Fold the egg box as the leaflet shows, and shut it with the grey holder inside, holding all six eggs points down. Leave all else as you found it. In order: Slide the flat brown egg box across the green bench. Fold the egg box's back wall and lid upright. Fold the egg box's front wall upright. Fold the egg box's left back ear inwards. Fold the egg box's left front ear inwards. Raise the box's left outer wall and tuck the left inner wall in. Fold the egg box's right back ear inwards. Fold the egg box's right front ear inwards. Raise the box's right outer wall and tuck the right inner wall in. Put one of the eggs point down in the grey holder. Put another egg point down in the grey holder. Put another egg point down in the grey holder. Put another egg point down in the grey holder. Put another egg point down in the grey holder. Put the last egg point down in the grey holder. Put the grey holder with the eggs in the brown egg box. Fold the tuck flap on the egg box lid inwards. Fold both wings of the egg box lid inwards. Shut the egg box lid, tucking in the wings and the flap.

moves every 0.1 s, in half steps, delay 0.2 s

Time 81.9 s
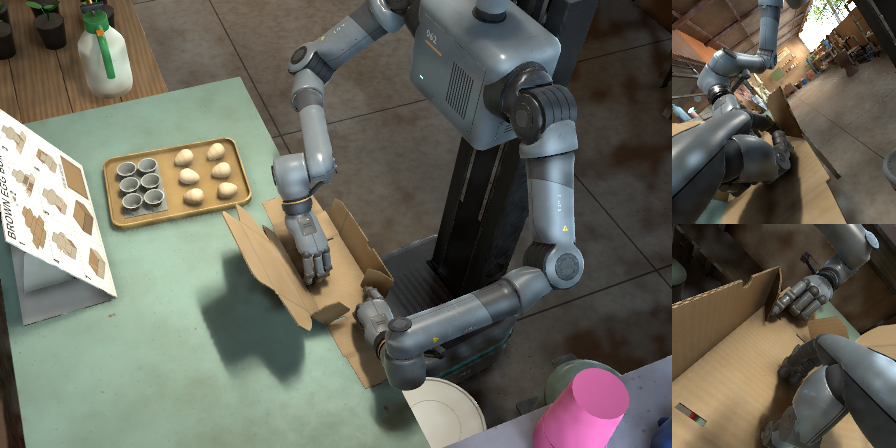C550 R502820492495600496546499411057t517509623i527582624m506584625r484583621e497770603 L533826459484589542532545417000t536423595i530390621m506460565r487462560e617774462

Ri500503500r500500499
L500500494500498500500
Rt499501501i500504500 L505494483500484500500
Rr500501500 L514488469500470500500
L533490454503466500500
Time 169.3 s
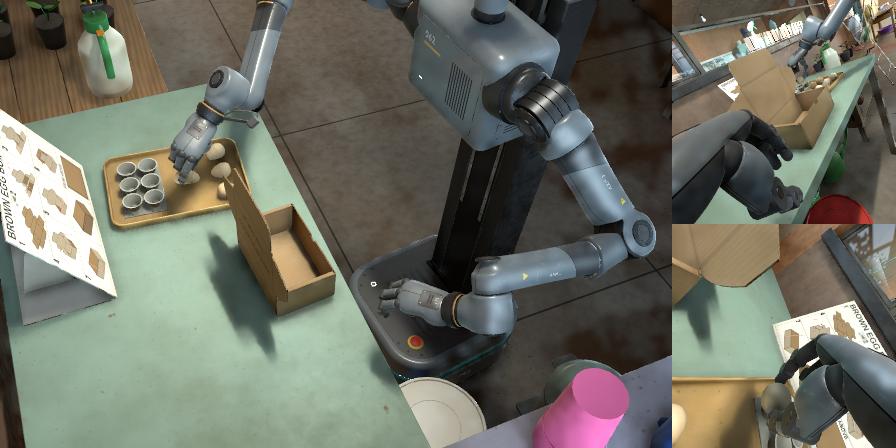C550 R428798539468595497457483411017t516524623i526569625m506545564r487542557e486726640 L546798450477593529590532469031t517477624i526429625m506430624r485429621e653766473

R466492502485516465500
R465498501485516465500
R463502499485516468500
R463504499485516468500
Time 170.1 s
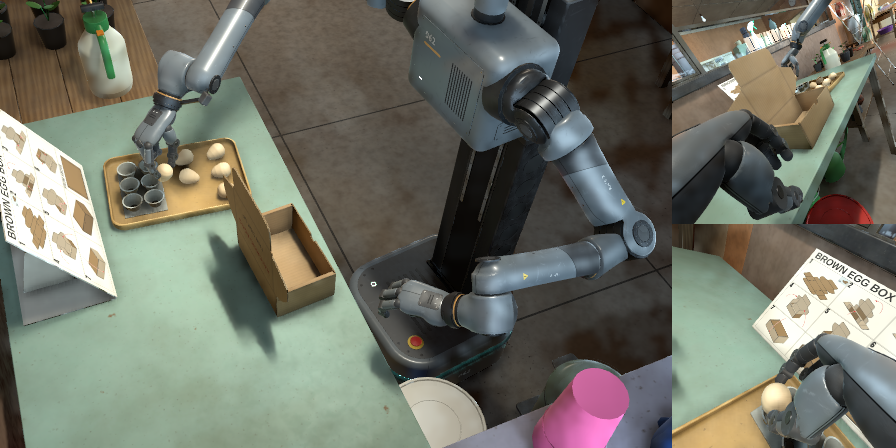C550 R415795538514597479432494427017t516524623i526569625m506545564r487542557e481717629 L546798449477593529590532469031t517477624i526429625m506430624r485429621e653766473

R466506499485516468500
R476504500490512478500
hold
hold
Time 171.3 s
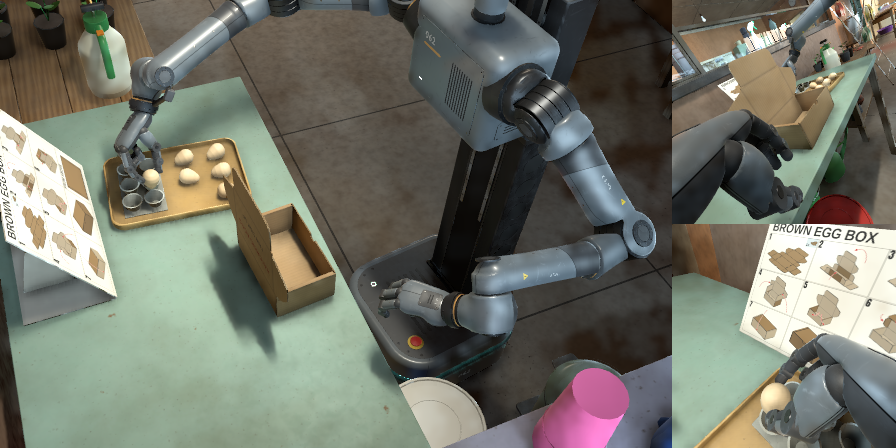C550 R407801537537586464422507437017t517523624i526569625m506545564r486543556e479730617 L546798450477593529590532469031t517477624i526429625m506430624r485429621e653766473

R500532500
R501520501
hold
hold
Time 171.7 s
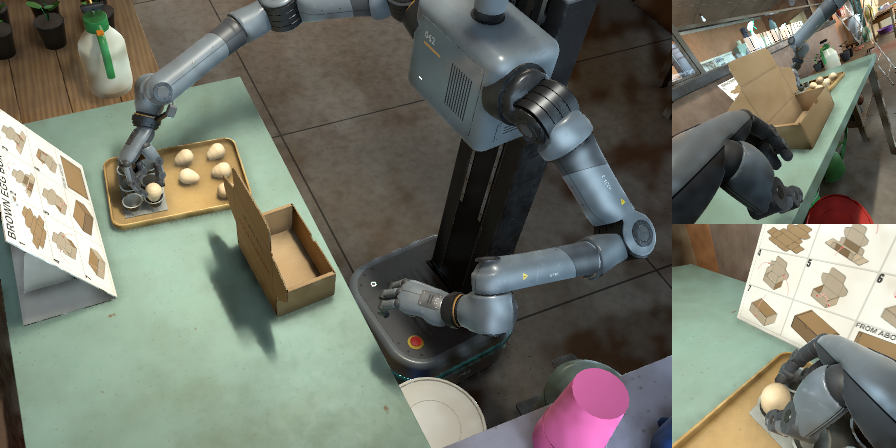C550 R407811537537586464422507437017t517523624i526569625m506545564r486543556e479737613 L546798450477593529590532469031t517477624i526429625m506430624r485429621e653766473

hold
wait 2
R499498499
hold
R500498500
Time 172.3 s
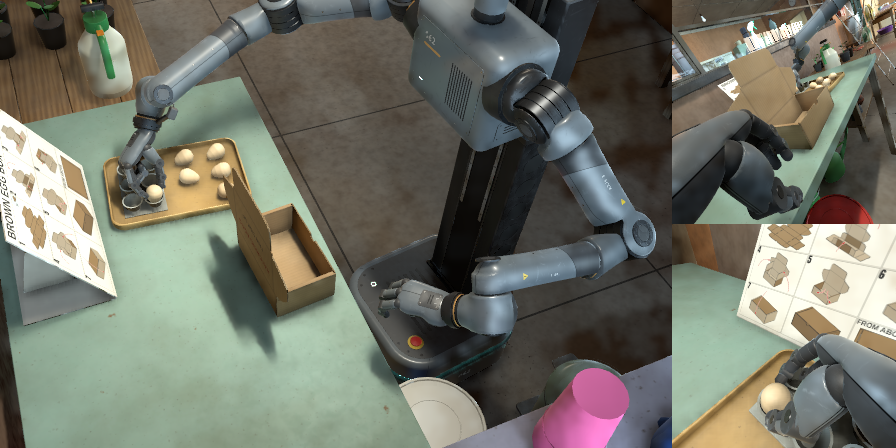C550 R407812537537586464422507438017t517523624i526569625m506545564r486543556e479737613 L546798450477593529590532469031t517477624i526429625m506430624r485429621e653766473

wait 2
Rt501507499i500494499
Rt500502500i500499500
Rt500499500i500501500
Rt500498500i500501500
Rt500498500i500502500
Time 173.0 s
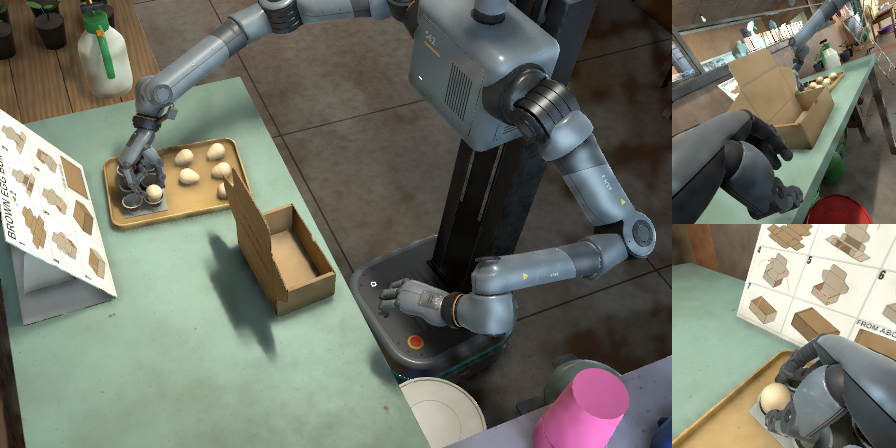C550 R407812537537586464422507438018t517523624i526570625m506545564r486543556e479737613 L546798450477593529590532469031t517477624i526429625m506430624r485429621e653766473

Rt500497500i500502500
Rt500494500i500505500m500499503r500499502
Rm500499506r500499505
Rm500498507r500500506
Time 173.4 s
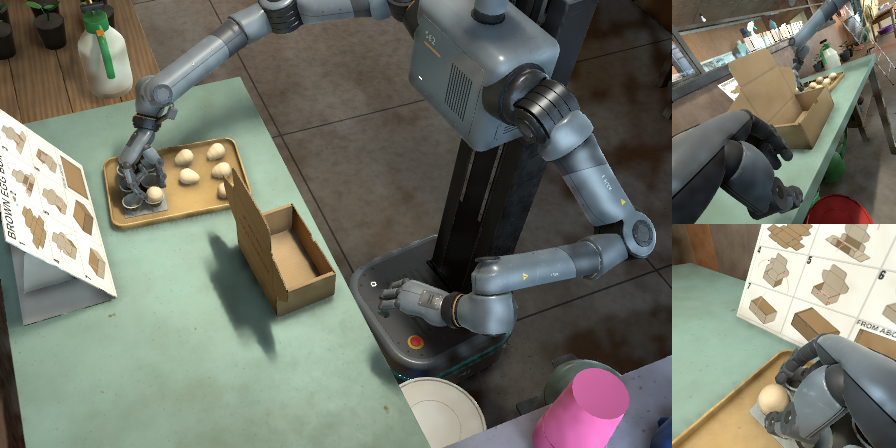C550 R407812537537586464422507438021t517521624i526572625m506545564r486543556e479737613 L546798450477593529590532469031t517477624i526429625m506430624r485429621e653766473

Rm500500507r500499505
Ri500501500m500500505r500499505
hold
Rm500500502r500499503
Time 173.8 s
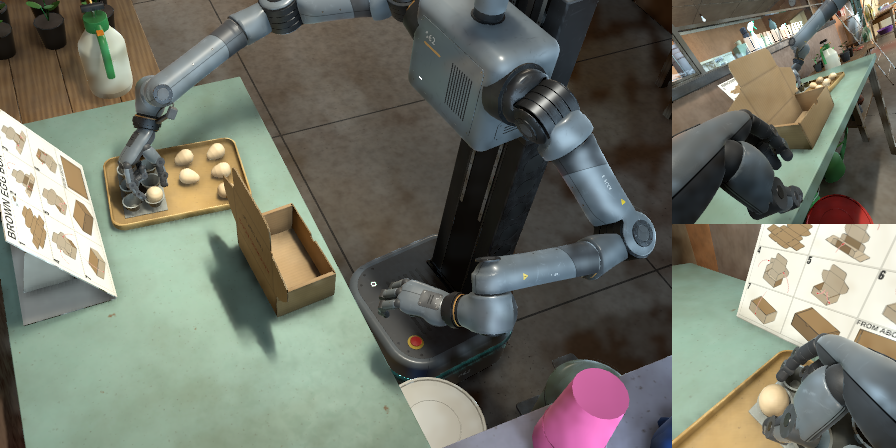C550 R407812537537586464422507438028t517516624i526576625m506543571r487542562e479737613 L546798450477593529590532469031t517477624i526429625m506430624r485429621e653766473

Rr500499502
R500490500
R503462500500498500500e497472516
R507442501500492500500e497462521
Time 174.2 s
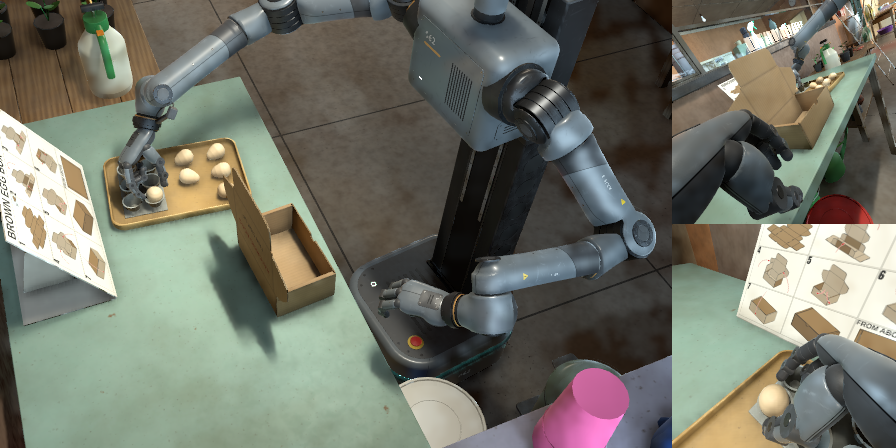C550 R407812537537586464422507438028t517515624i526577625m506544575r487540566e479737613 L546798450477593529590532469031t517477624i526429625m506430624r485429621e653766473

R517450502500482500500e500476516
R527472503500474503500e498492506
R531488504500468503500
R533496505501464501500
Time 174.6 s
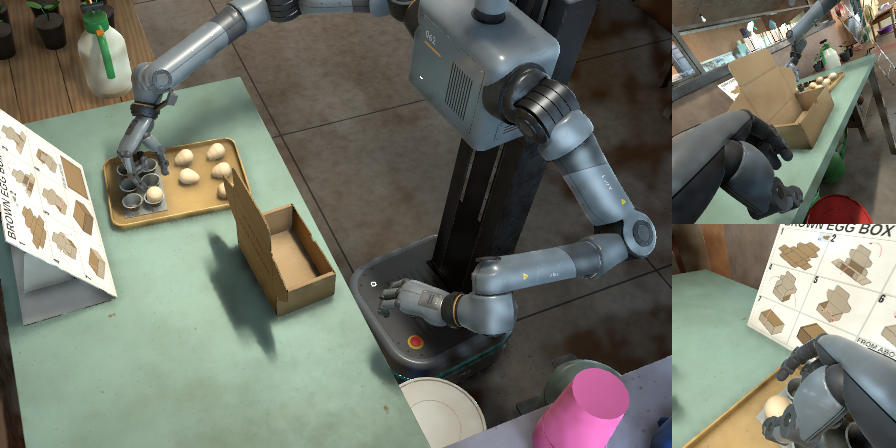C550 R410802538539586467428506431028t517515624i526577625m506544575r487540567e479732616 L546798450477593529590532469031t517477624i526429625m506430624r485429621e653766473

R534498504501462501500
R536496502500462503500
R537496503500464503500
R537496503501464501500
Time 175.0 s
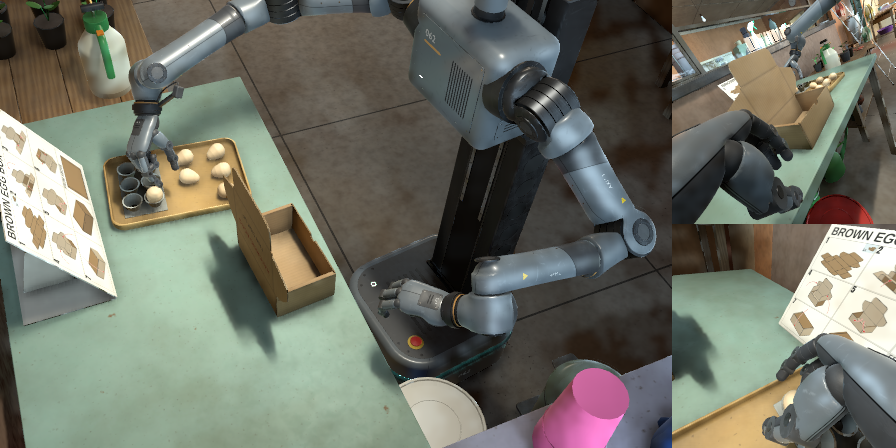C550 R418801539545587480452505413028t517515624i526577625m506544575r487540567e479733615 L546798449477593529590532469031t517477624i526429625m506430624r485429621e653765474

R537498503501462501500
R536496502500462503500
R536496502500464503500
R537496503501464501500
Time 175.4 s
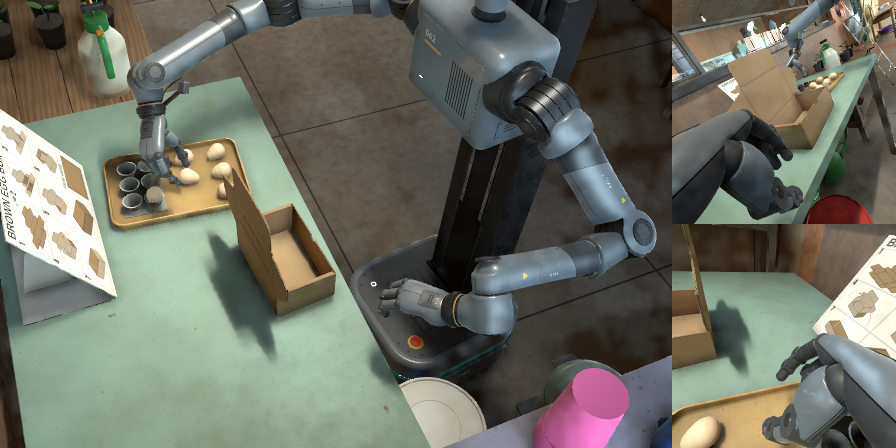C550 R425800540547588492474505403028t517515624i526577625m506544575r487540567e479733614 L546798450477593529590532469031t517477624i526429625m506430624r485429621e653765474

R537496503501464501500e496494486
R538498502501464501500e496494489
R543506503500462503500e498500493
R551520505500462503500
